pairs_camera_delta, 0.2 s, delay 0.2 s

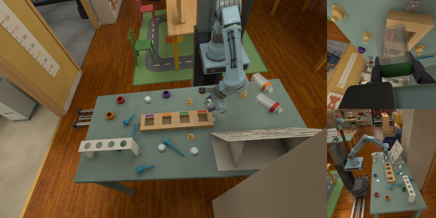R 226 -42 816, -37 37 85, 24 92 -29, 47. Base. Camera 806, -13 -55 -82

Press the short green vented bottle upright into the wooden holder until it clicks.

position x=-72 y=+21 z=+6 rotation rx=-10.8 ry=-12.6 rz=+15.2 grip=-10 | base forward=+0 left=+0 turn_left=+0.0
